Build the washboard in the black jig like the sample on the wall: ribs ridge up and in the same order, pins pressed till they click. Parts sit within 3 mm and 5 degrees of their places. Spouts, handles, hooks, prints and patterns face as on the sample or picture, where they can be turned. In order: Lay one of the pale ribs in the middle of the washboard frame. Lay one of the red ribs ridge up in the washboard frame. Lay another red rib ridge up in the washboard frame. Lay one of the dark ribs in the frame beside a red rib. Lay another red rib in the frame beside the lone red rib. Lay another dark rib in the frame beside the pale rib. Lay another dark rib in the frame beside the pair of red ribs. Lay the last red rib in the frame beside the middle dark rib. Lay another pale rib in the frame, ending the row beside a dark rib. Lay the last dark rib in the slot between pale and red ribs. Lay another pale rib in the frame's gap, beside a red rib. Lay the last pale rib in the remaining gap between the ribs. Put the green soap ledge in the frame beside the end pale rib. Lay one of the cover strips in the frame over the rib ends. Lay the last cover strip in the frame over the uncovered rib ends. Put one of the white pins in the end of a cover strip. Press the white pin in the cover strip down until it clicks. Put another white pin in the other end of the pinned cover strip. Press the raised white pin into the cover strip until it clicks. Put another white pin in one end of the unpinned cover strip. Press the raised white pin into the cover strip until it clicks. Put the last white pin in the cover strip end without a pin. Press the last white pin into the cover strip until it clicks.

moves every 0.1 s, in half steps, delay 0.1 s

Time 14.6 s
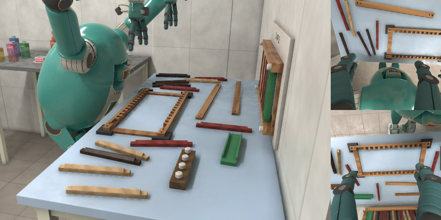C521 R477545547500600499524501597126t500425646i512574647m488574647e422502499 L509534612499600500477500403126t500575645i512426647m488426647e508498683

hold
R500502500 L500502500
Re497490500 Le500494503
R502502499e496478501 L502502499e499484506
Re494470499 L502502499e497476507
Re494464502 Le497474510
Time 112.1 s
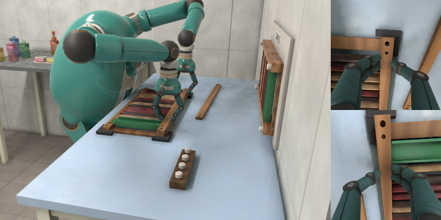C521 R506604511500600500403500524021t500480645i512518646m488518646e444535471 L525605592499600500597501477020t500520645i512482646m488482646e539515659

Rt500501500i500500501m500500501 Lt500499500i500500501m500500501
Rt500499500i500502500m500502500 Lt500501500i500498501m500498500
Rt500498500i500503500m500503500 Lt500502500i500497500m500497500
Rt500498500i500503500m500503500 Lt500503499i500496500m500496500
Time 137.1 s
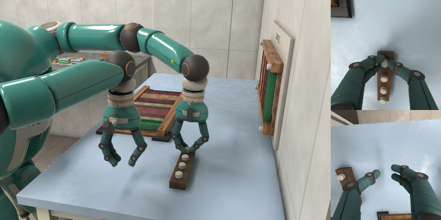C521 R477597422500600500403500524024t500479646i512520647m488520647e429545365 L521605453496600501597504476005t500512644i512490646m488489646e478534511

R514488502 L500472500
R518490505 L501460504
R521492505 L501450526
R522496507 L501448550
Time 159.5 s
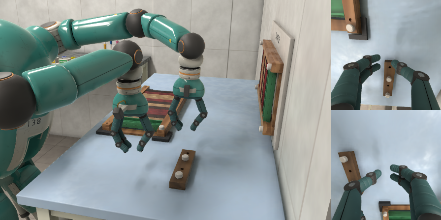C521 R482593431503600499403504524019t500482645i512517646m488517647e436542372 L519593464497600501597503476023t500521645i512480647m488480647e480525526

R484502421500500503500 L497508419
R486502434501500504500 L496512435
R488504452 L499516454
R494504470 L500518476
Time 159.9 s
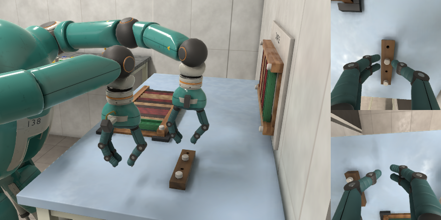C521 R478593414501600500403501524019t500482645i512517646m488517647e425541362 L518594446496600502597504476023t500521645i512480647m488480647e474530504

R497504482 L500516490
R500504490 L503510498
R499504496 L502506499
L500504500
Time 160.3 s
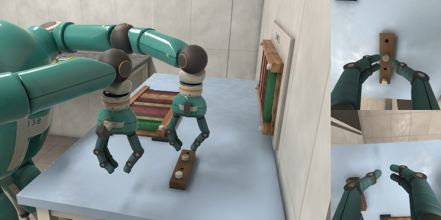C521 R477594409500600500403500524019t500482645i512517646m488517647e422541359 L518597442497600502597504476023t500521645i512480647m488480647e472534499

hold
hold
hold
L500514500
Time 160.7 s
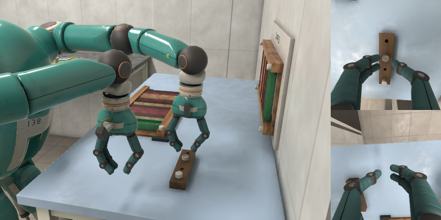C521 R477594409500600500403500524019t500482645i512517646m488517647e422541359 L518598442497600501597504476023t500521645i512480647m488480647e472534499

L500528497
L500532497
L502524499
L501516502
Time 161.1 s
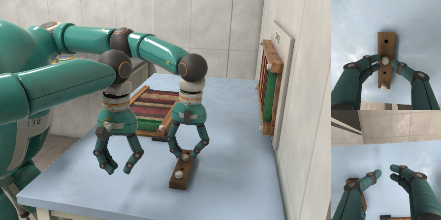C521 R477594409500600500403500524019t500482645i512517646m488517647e422541359 L518603442497600502597504476023t500521645i512480647m488480647e471537498

L500510500498498501500
hold
L500502500500500500500
hold
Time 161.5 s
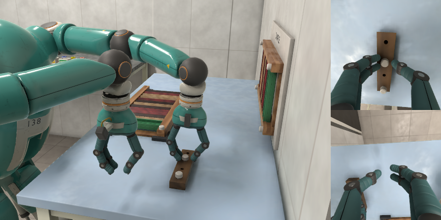C521 R477594409500600500403500524019t500482645i512517646m488517647e422541359 L518605442496600501597504477023t500521645i512480647m488480647e471538498

hold
Rt500497500i500503500m500503500 Lt500496500i500505500m500505500
Lt500495500m500506500
Rt500498500 Li500505500m500506500
Lt500495500i500506500m500506500
Lt500495500i500505500m500506500
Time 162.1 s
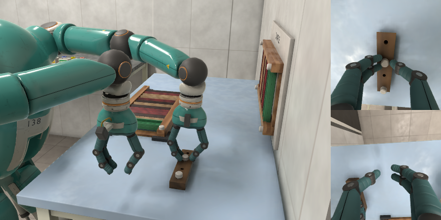C521 R477594409500600500403500524024t500479646i512520646m488520647e422541359 L518605442496600501597504476015t500517645i512484647m488485647e471538498

Lt500498500i500506500m500503500
Lt500501500i500506500m500501499
Lt500491496i500506497m500508496
Lt500475488i500516492m500520491
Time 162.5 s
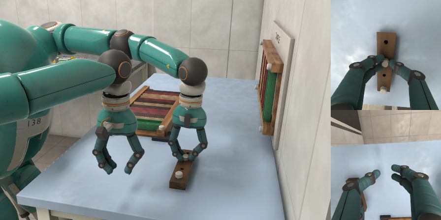C521 R477594409500600500403500524024t500479646i512520646m488520647e422541359 L518605442496600501597504476010t500516646i512489647m488487648e471538498

Lt500469483i500520489m500524489
Lt500472484m500523489
R506496501 L500494500i500520489m500524488
R512494504 L500484500i500521489
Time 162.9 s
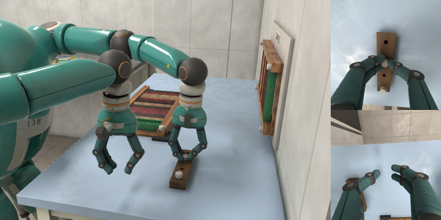C521 R477594409500600500403500524024t500479646i512520646m488520647e422541359 L518605442496600501597504476005t500512645i512490646m488489647e471538498

R516496506 L500470500
R518498505 L498460504
R518498505500500503500 L493450525
R516498506 L489448550
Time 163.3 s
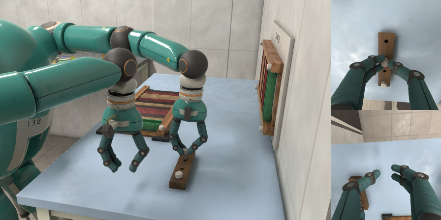C521 R480593410500600500403500525024t500479646i512520646m488520647e424541361 L518599442496600501597504477005t500512645i512490646m488489647e472535499

R517498507 L485462576t500472483i500522488m500526487
R519500506 L480480593t500471482i500523487m500527486
R518500505 L477492602e519462621
R518500505 L476500605t500468478i500526485m500530483
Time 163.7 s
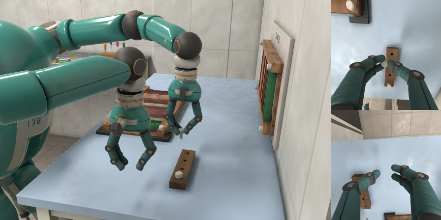C521 R484593411499600500403499524024t500479646i512520646m488520647e428541364 L515591458497600501597503477005t500511644i512490646m488489647e479524522

R518500505 L473502604t500465475i500529483m500533481
R518498505 L474500606t500465476
R518500505 L476500605t500470481i500525486m500530484
R519500506 L476500605t500475486i500521489m500526487
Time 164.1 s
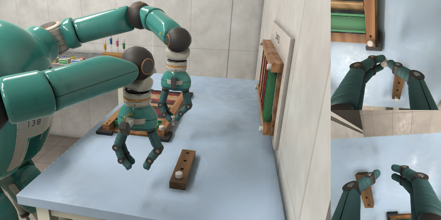C521 R488593412499600499403499524024t500479646i512520646m488520647e430541366 L510591481497600501597503477004t500511644i512491646m488488647e480518547

R519500506501500502500 L476502605t500476486m500525487
R518500505 L476502605502500503500
R518500505 L478500604e459492588
R518500505 L478500604e452490585
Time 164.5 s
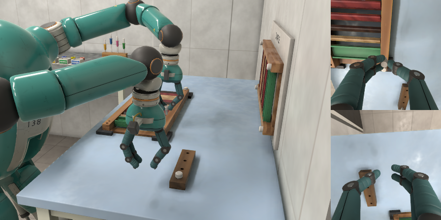C521 R492593413498600500403498524024t500479646i512520646m488520647e433542369 L504591504496600501597504477004t500511644i512491646m488488647e474517569

R516500506 L478500604
R516500506 L476502605
R519500506 L477502607
R519500506 L477500607
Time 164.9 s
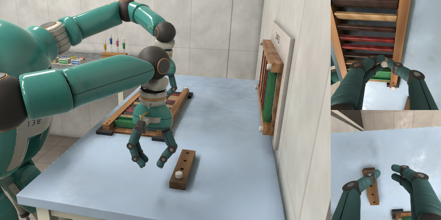C521 R496593414498600500403498525024t500479646i512520646m488520647e436542372 L500591528495600501597505477004t500511644i512491646m488488647e462516588

R518500505 L478500604501500502500
R518500505 L478500604
R518502505 L478500604
R518502505501500502500 L476500605
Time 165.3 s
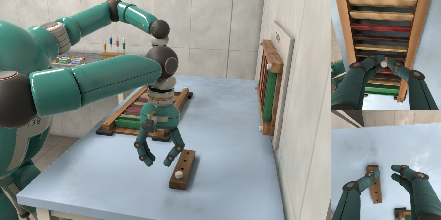C521 R500593415498600500403498525024t500479646i512520646m488520647e439542375 L495591551495600501597505477004t500511644i512491646m488488647e447517603

R518500505 L476500605
R518500505 L476502605501500502500
R519502506 L478500604
R519502506 L478500604
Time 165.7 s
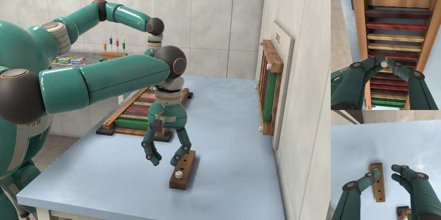C521 R504593416497600501403497524024t500479646i512520646m488520647e441542379 L489591574494600501597506477004t500511644i512491646m488488647e430518612

R518502505498500501500 L479500605e439508518
R518504505 L478502604
R519504506 L479506595
R519504506 L481510584501500502500
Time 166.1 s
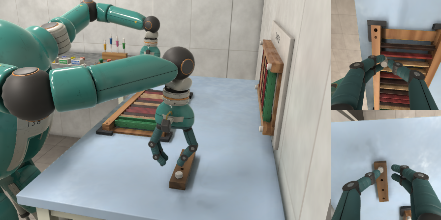C521 R508594417496600500403497525024t500479646i512520646m488520647e444542383 L485591598494600501597506477004t500511644i512491646m488488647e417519616

R515506504 L488516562
R515508504 L491520543
R514512502 L495520523
R510514503 L499518508
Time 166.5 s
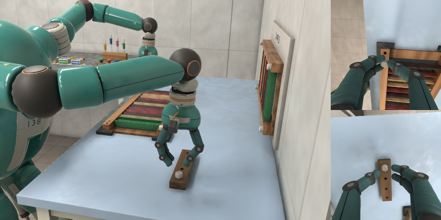C521 R512595419496600500403497525024t500479646i512520646m488520647e446542387 L481594612493600502597507476004t500511644i512491646m488488647e412519617

R503510500 L500512500
R500506500 L500506500
hold
hold
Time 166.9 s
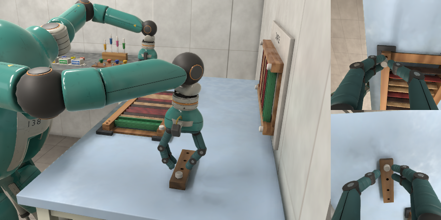C521 R513597419497600500403497524024t500479646i512520646m488520647e447543388 L481597614493600502597507477004t500511644i512491646m488488647e413519617

hold
R500514500 L502504499497500500500
R500528500503500500500 L503506500494502499500
R500530500 L501508502
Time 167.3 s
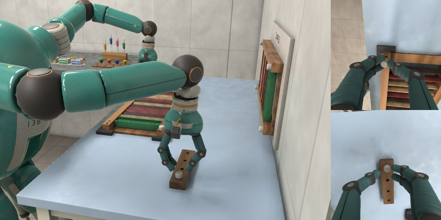C521 R513600419497600500403497524024t500479646i512520646m488520647e447544388 L481597614494600501597506476004t500511644i512491646m488488647e413519617

R501522502 L500510500
R500516500 L500510500
R500510500 L500512500t500476487m500526486
R500504500 L500514500
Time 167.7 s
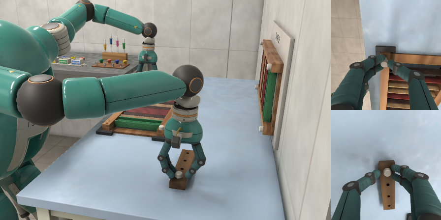C521 R513604419496600501403496524024t500479646i512520646m488520647e447546388 L481599614494600500597506476004t500511644i512491646m488488647e413519617

L500518500
L503524500t500472484i500523487m500529484
L503524500t500469481i500526485m500531482
L500520500t500466477i500528483m500534480
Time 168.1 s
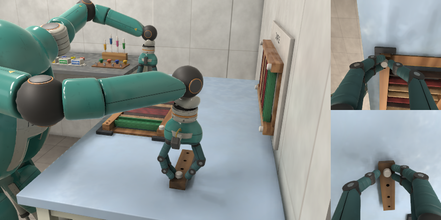C521 R513604419497600501403496524024t500479646i512520646m488520647e447547388 L481602614494600500597506476004t500511644i512491645m488489646e414519617

L500520500t500465475i500528484m500532482
hold
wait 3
R504498502
R505498504
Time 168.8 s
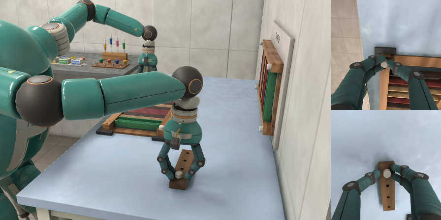C521 R512605419496600501403496524024t500479646i512520646m488520647e447547388 L481602614494600500597506476003t500511644i512491645m488489646e415519617

hold
hold
hold
L500512500t500481490i500515493m500517493
L500506500t500501500i500501500m500501500
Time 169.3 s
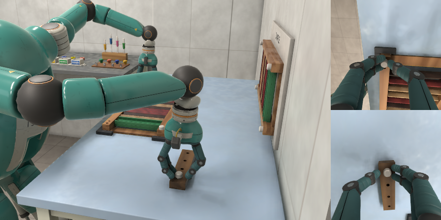C521 R513604419496600501403496524024t500479646i512520646m488520647e447547389 L481602614494600500597506476003t500511644i512491645m488489646e415519617

L500502500t500501500i500499500m500499500
L502500499t500502500i500498500m500498500
L500496500498500494500t500502500i500497500m500497500e483506504
L498488501496498488500
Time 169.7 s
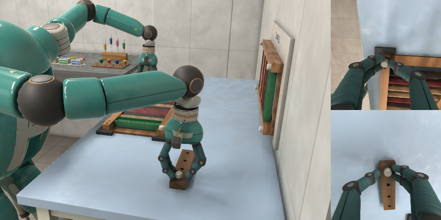C521 R513604419496600501403496524024t500479646i512520646m488520647e447547389 L482602614494600500597506476009t500514644i512489646m488486647e414519617

L494482499500498486500
L490480500502500486500t500499499m500500499
L481486504501500487500t500501500i500497500m500499500
L473494507498500490500t500502501
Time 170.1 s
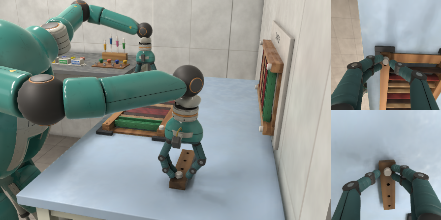C521 R513604419496600501403496524024t500479646i512520646m488520647e447546389 L481599614503600499597497476012t500515644i512487646m488484646e407520618

L475498506499500491500t500503501i500497500
L483500504498500494500i500498501m500499500
L494504502t500502501
L498506501
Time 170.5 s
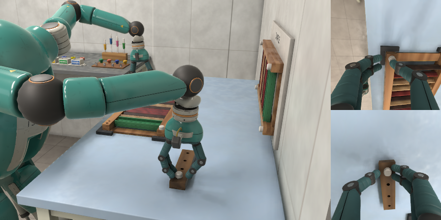C521 R513604419496600501403496524024t500479646i512520646m488520647e447546389 L476598615510599498597489476016t500517645i512484646m488483647e397521618

L500512500i500499500
L500518500
L498524501e504506502
L496530501
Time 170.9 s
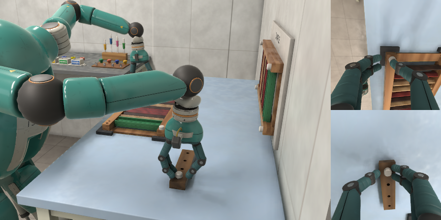C521 R513604419497600501403496524024t500479646i512520646m488520647e447546389 L476599615512599498596488476017t500517645i512483647m488483646e398520618

R501500502 L497526500
L496528501t500503502
L494528502
Lt500505503
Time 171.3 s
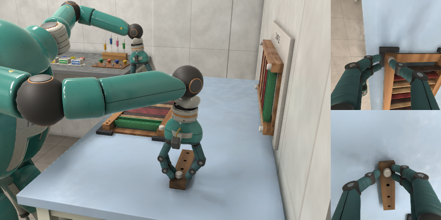C521 R513604419496600501403496524024t500479646i512520646m488520647e447546389 L477600615513599498596487476016t500516643i512482647m488483646e397521618

Lt500506504
L494528502
Rt500504500i500496500m500496500 Lt500506504
Rt500505500i500495500m500495500 Lt500507504
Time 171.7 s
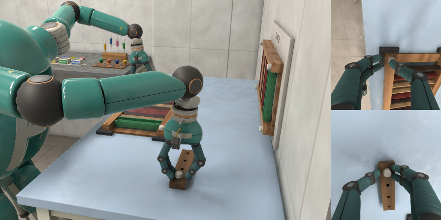C521 R513604419496600501403496524024t500479646i512520646m488520647e447547389 L476600615514599497596486476016t500516644i512482647m488483646e397521618

Rt500505500m500495500 Lt500508505
Rt500505500i500495500m500495500
Rt500505500i500495500m500495500 Lt500508505
Rt500505500i500495500m500495500 Lt500509505
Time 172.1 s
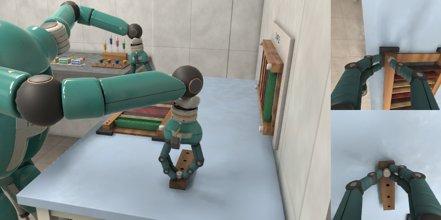C521 R513604419497600501403496524012t500485646i512514647m488515647e447547389 L476600615514599497596486476016t500516644i512482647m488483646e397521618

Rt500500499i500495500m500500499
Rt500508497i500495498m500493497 Lt500510504
Rt500523488i500484492m500481491 Lt500510504
Rt500530483i500479489m500476489
